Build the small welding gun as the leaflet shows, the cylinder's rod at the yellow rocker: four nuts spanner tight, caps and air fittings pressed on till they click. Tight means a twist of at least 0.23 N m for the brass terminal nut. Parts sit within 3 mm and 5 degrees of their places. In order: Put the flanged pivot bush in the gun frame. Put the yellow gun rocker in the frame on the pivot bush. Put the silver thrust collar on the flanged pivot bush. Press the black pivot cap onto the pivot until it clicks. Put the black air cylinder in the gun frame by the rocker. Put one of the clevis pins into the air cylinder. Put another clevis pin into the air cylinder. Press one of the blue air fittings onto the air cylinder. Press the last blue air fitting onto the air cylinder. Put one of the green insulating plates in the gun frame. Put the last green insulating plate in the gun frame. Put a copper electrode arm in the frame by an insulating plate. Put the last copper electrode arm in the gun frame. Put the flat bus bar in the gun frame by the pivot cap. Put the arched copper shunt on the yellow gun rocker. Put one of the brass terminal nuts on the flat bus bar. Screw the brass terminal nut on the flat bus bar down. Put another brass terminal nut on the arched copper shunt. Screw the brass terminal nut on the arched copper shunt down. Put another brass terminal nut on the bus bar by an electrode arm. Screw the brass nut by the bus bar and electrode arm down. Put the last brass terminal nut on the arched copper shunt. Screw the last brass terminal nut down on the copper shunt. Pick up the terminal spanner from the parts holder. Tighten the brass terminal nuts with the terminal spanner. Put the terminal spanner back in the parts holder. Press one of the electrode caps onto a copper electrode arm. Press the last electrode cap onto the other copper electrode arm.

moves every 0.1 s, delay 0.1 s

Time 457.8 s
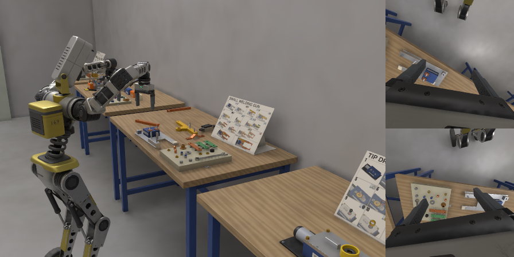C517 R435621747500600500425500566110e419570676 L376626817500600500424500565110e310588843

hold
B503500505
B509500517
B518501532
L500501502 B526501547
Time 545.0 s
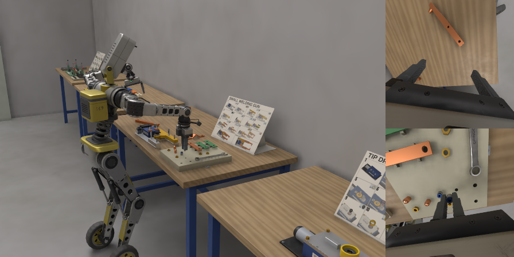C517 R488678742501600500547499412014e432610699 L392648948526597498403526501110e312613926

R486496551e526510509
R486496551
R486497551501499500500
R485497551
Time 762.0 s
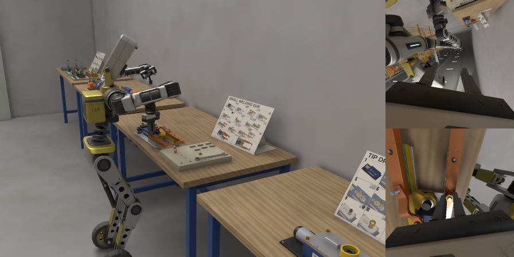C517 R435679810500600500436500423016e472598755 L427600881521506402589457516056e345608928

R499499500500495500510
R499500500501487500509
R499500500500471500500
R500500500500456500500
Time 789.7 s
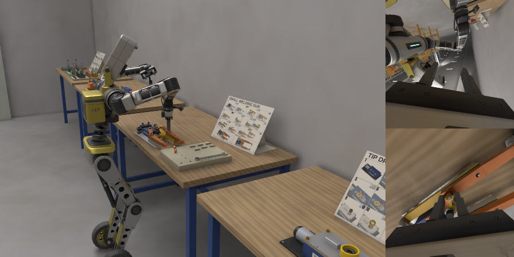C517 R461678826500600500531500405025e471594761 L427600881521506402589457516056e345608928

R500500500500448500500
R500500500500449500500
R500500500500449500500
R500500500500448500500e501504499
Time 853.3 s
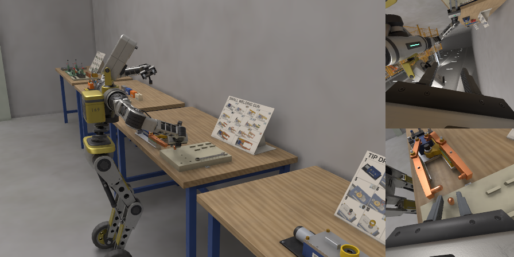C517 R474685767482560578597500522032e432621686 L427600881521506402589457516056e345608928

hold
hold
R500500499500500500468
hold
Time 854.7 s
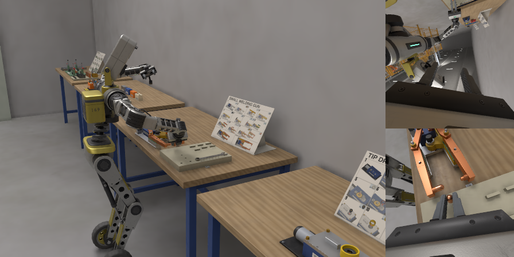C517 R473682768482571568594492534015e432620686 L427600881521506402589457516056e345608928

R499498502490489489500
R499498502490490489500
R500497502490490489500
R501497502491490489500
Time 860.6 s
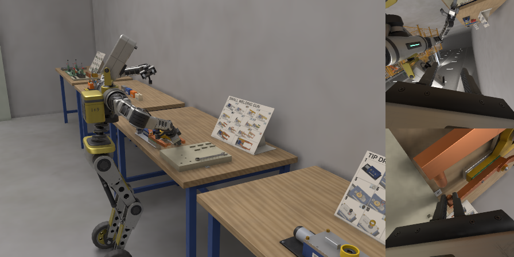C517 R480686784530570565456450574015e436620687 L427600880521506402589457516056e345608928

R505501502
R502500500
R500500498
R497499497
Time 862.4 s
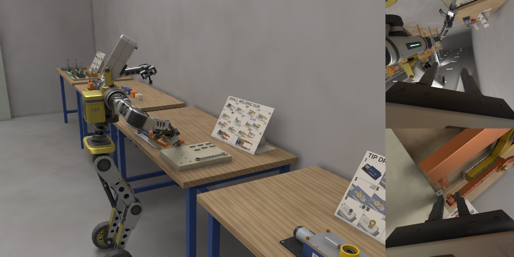C517 R478685782531569565456450574028e432621686 L427600881521506402589457516056e345608928

R496481499498500501500
R499478503495501503500
R503479508491503506540
R505480512489505508540
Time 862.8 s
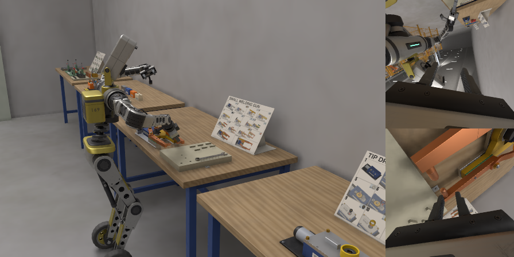C517 R478676784529575559460454579030e434620687 L427600881521506402589457516056e345608928

R506481512489505508540
R507482512489505507540
R506484511490504507540
R503491506494502504500
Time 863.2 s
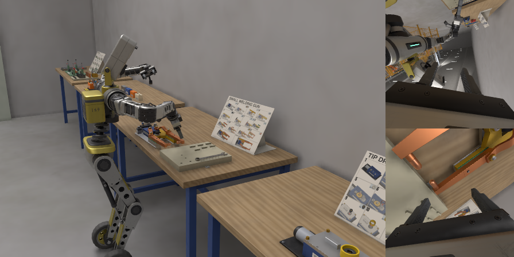C517 R481668789523587543471464589110e448615696 L427600881521506402589457516056e345608928

R501497502498501501500
hold
hold
hold
R497504500494496502460
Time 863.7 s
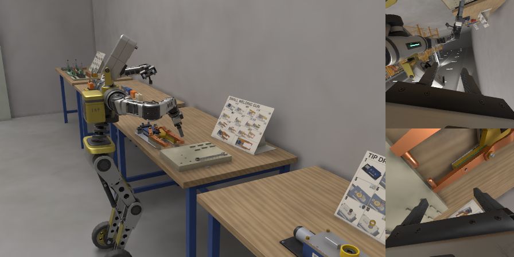C517 R481668789523588542472465589110e449614697 L427600881521506402589457516056e345608928

R494508500489493504460
R494510500487492505460
R494510500486491505460e519490522
R494510500486491505460e518488522
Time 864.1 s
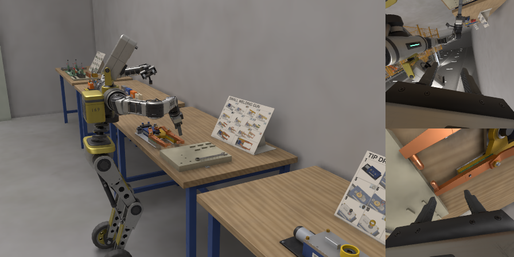C517 R479671789514595529465478591053e457611705 L427600881521506402589457516056e345607928

R494509500487492505476e517493524
R494509499487492506500e516496524
R494509499487492505500
R496513500489494504500
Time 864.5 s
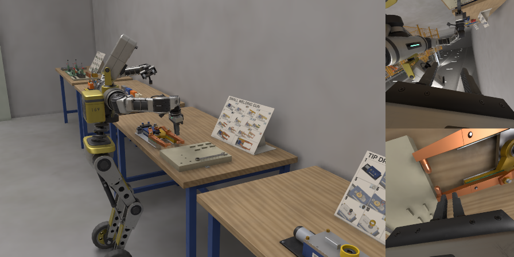C517 R476675789503599510454493588014e464608715 L427600881521506402589457516056e345607928

R497517500492495503500
R499520500
R500520500
R502515501
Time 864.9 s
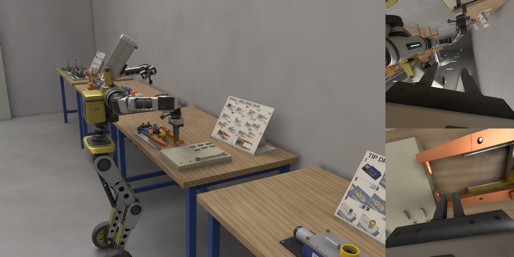C517 R475683789500600500449500586014e467610720 L427600881521506402589457516056e345607928

R503508502
R504503503500500500500
R504500503
hold
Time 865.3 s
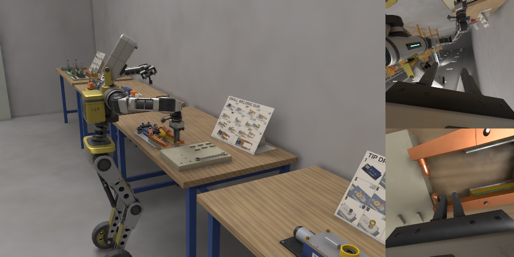C517 R476686790499600500449500586014e468611722 L427600881521506402589457516056e345607928

hold
hold
R502500501
hold
R503500501
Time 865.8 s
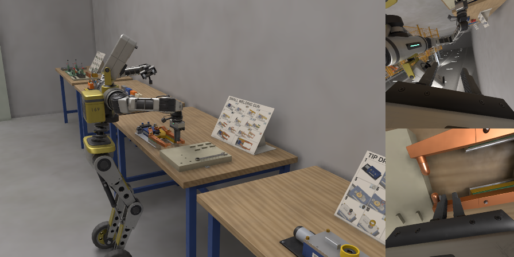C517 R477686790499600500449500586014e468611722 L427600881521506402589457516056e345607928

hold
hold
R502500501
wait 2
R498497499
R495492497
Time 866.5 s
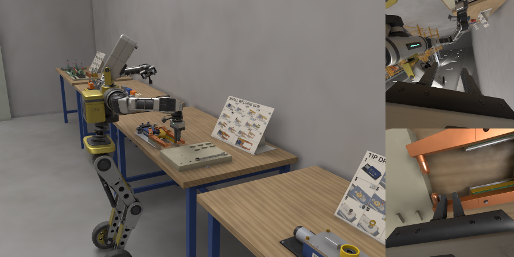C517 R477686790499600500449500586014e468611722 L427600881521506402589457516056e345607928

R495480497
R497469498500500500540e495485494
R499463499500500500540
R499462499500500500540
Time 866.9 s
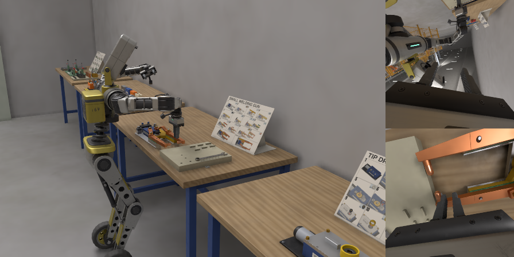C517 R475673789500600500449500586050e465606719 L427600881521506402589457516056e345608928

R499464500500500500540
R500469500499500500540
R500481500499500501521
R500494500
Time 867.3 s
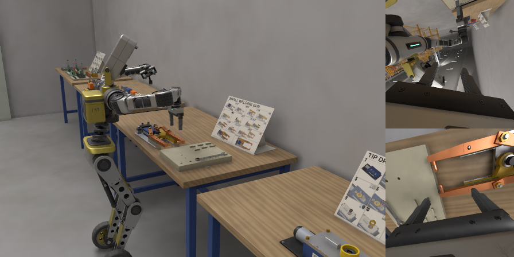C517 R475661789500600500449500586110e464602718 L427600881521506402589457516056e345608928

R501500500500500500500
hold
hold
hold
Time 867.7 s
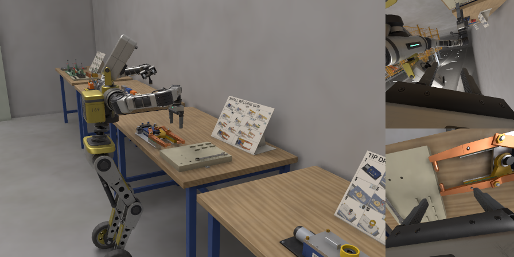C517 R475660789500600500449500586110e464602718 L427600881521506402589457516056e345608928

hold
hold
hold
hold
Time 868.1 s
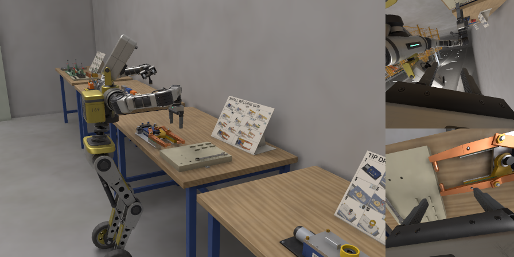C517 R475660789500600500449500586110e464602718 L427600881521506402589457516056e345608928

hold
hold
hold
hold
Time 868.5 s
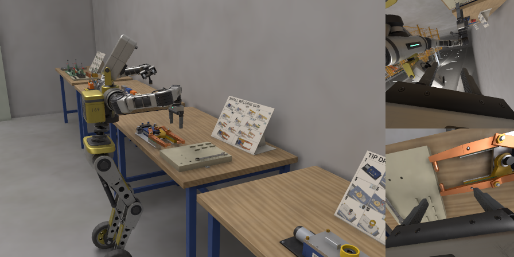C517 R475660789500600500449500586110e464602718 L427600881521506402589457516056e345608928

done
